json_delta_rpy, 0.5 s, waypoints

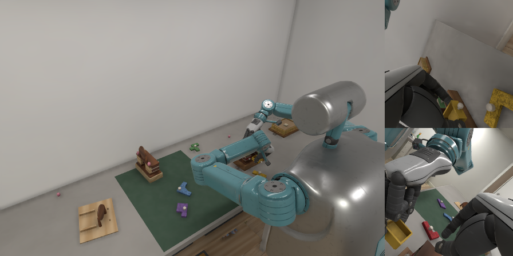R 507 -134 133, -6 36 -93, -16 92 37, 1, tips 15 35 125, 16 58 125, 6 44 74. L 430 -141 89, 40 -2 -92, 1 100 -2, 18, tips 15 -24 125, 15 -68 126, 7 -45 63. Base. Camera -161 697 844, 69 -51 -51, -59 -81 1

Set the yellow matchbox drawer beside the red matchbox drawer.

{"right": {"position": {"x": 0.0, "y": 0.2, "z": -6.9}, "index": {"index_x": 0.1, "index_y": 0.9, "index_z": 0.9}, "middle": {"middle_x": 0.0, "middle_y": -0.4, "middle_z": 0.7}}, "left": {"position": {"x": 9.0, "y": 1.8, "z": -2.2}, "rotation": {"roll": 0.1, "pitch": -0.1, "yaw": 0.3}, "grip": 0.03, "thumb": {"thumb_x": 1.0, "thumb_y": -11.0, "thumb_z": -2.0}, "index": {"index_x": 1.0, "index_y": 10.0, "index_z": -2.0}, "middle": {"middle_x": 0.0, "middle_y": 0.0, "middle_z": -0.1}}}
